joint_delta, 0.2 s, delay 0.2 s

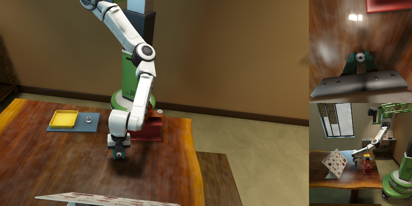R joints -90 60 102 61 -68 -66 -18, 654 393 21, 0 0 -100, -63 78 0, 27. Torso joints 545. Base. Camera 1128 752 800, -72 -33 -61, -49 87 11

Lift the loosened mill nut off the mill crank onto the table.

R503494497489500505509515 B500500500
